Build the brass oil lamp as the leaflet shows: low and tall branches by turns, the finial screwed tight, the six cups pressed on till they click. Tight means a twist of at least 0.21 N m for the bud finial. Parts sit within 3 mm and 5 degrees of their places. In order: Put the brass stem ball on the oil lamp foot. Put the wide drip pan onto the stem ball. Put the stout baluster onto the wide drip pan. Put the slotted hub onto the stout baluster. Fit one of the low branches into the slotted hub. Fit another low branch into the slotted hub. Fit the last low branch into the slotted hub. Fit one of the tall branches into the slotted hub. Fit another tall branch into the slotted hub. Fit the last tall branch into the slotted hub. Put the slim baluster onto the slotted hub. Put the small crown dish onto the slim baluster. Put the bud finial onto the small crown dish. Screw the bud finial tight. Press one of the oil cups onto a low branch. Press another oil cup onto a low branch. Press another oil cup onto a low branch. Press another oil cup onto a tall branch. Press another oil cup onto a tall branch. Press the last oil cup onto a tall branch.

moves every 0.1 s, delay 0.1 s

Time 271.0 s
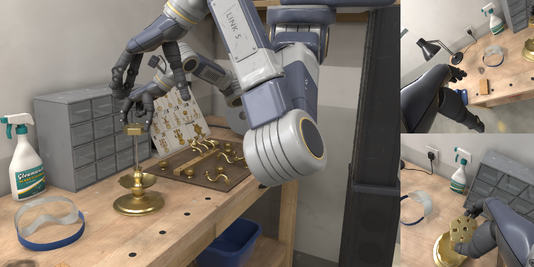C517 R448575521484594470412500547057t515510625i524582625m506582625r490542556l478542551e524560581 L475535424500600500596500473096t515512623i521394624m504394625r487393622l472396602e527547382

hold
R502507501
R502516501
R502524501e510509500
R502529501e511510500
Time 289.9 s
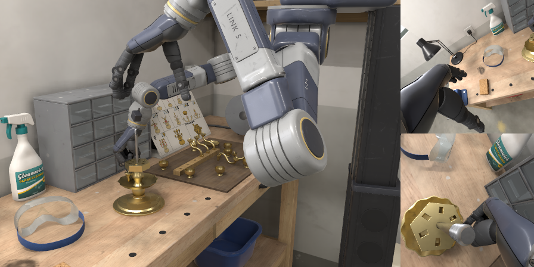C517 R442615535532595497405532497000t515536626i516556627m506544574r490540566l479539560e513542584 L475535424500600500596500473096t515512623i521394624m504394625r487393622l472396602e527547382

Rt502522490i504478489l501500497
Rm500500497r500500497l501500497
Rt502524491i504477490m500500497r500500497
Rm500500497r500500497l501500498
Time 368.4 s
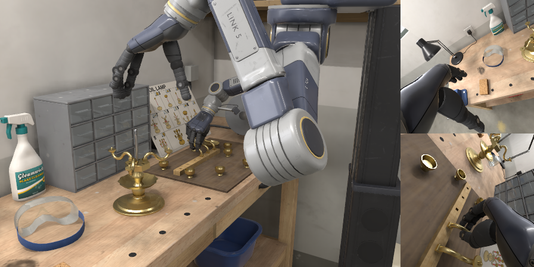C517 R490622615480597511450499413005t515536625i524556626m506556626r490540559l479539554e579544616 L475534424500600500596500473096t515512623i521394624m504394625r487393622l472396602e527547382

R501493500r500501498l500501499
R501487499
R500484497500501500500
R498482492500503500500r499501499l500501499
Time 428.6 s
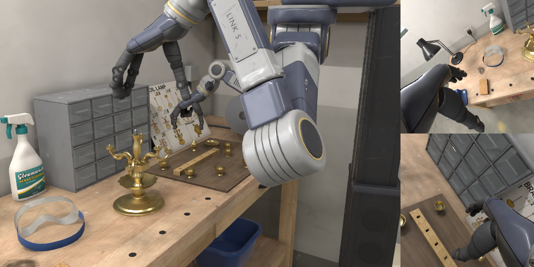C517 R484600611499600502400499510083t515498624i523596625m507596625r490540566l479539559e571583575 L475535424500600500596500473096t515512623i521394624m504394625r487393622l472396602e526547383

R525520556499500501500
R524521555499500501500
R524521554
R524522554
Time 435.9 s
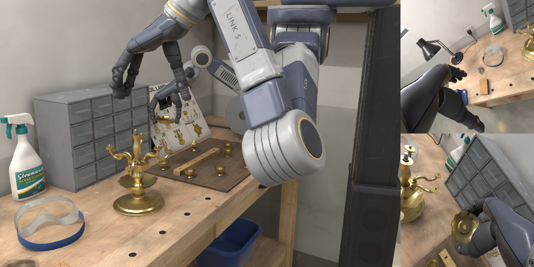C517 R463580560499600500400499506056t515512624i523584625m506581625r490542556l478542551e546575581 L475535424500600500596500473096t515512623i521394624m504394625r487393622l472396602e526547383

R478479446
R478479446
R479480447
R481482451
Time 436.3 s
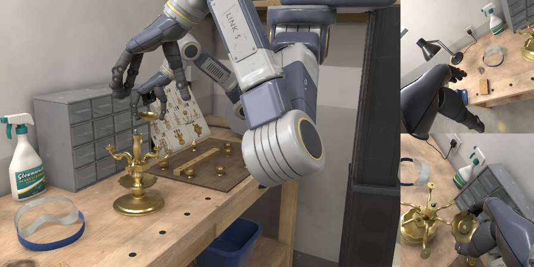C517 R453571535499600500400499506056t515512624i523584625m506581625r490542556l478542551e525565574 L475535424500600500596500473096t515512623i521394624m504394625r487393622l472396602e526547383

R487491463e475483484
R492500477
R497505490
R500506499t502510499m500498499
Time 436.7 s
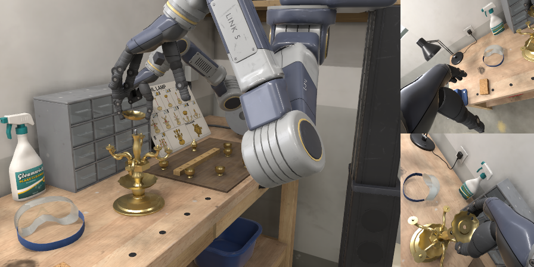C517 R447569520499600500400499506056t515512624i523584625m506581625r490542556l478542551e518561569 L475535424500600500596500473096t515512623i521394624m504394625r487393622l472396602e526547383

R502505502
hold
hold
hold
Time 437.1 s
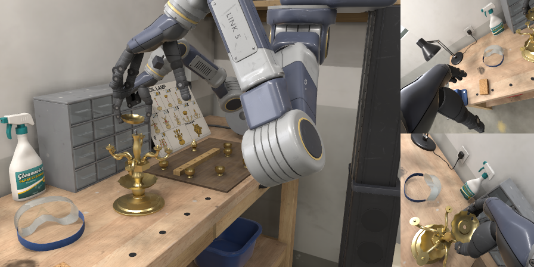C517 R447570521499600500400499506056t516512624i523584625m506581625r490542556l478542551e519562569 L475535424500600500596500473096t515512623i521394624m504394625r487393622l472396602e526547383

hold
hold
R502499502
hold
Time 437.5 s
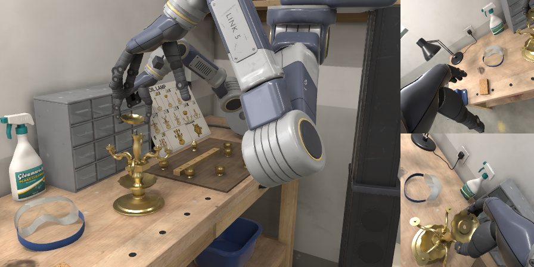C517 R447570521498600500400498506056t516512624i523584625m506581625r490542556l478542551e519562569 L475535424500600500596500473096t515512623i521394624m504394625r487393622l472396602e526547383

hold
R502499501
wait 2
R503500501499500495500
R504501501498500490500
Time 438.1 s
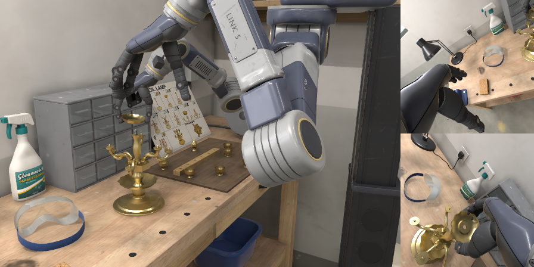C517 R448571521502600500400502506056t516512624i523584625m506581625r490542556l478542551e519561569 L475535424500600500596500473096t515512623i521394624m504394625r487393622l472396602e526547383

R504504501497501490500
R503506501498501493500
R503507500
R502507500
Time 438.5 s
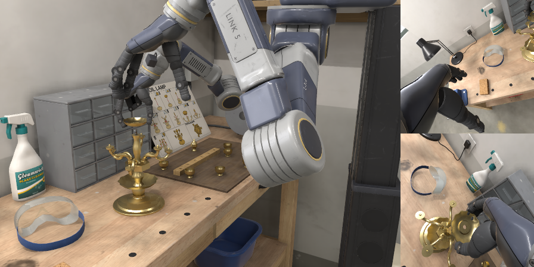C517 R449573521513599497401513506056t516512624i523584625m506581625r490542556l478542551e517560567 L475535424500600500596500473096t515512623i521394624m504394625r487393622l472396602e526547383

hold
R501500502500500500500t500510499
R501499501
hold
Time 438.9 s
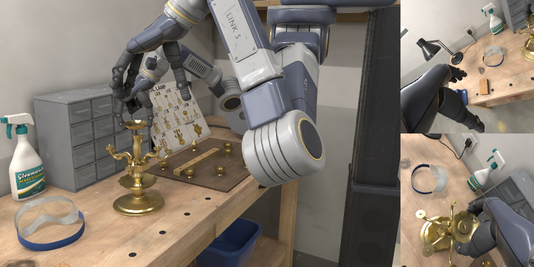C517 R449574521513599497401513506056t516512624i523584625m506581625r490542556l478542551e518561567 L475535424500600500596500473096t515512623i521394624m504394625r487393622l472396602e526547383

hold
R502499501
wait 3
R501501501
R501503500499500500500
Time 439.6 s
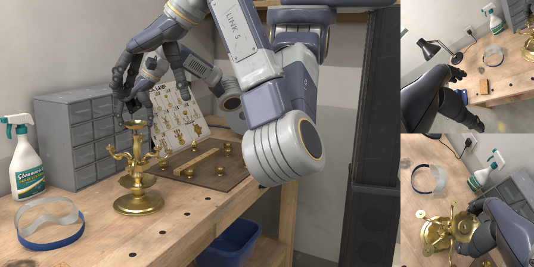C517 R449574521513599497401513506056t515512624i523584625m506581625r490542556l478542551e518561567 L475535424500600500596500473096t515512623i521394624m504394625r487393622l472396602e526547383

R502504500
R502504501
R502504501
R501504501
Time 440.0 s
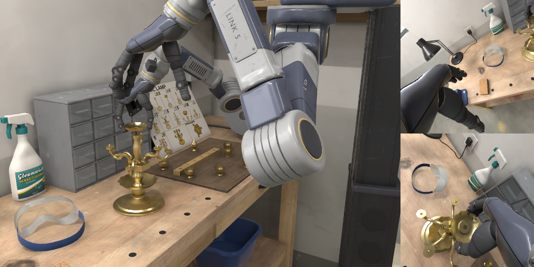C517 R449577521513599496401513506056t515512624i523584625m506581625r490542556l478542551e519562567 L475535424500600500596500473096t515512623i521394624m504394625r487393622l472396602e526547383

hold
hold
hold
R502502501
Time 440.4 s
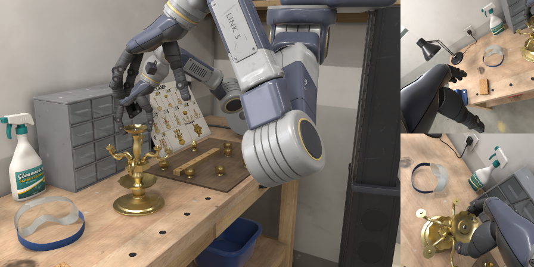C517 R449578521513599496401513506056t515512624i523584625m506581625r490542556l478542551e519562567 L475535424500600500596500473096t515512623i521394624m504394625r487393622l472396602e526547383

R502505501
R501505501
R501504501
hold
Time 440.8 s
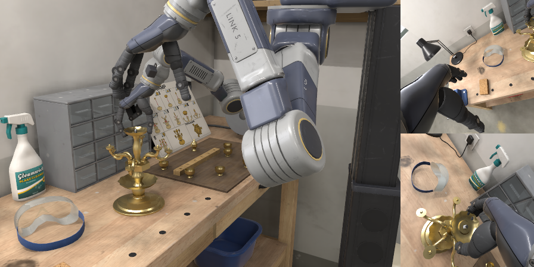C517 R449580521513599496401513506056t515512624i523584625m506581625r490542556l478542551e520563567 L475535424500600500596500473096t515512623i521394624m504394625r487393622l472396602e526547383

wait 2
R502501501t501505500i500497500m500499500
Rt500501500i500500501m500500501
Rt500498500i500501500m500502500
Rt500497500i500502500m500504500
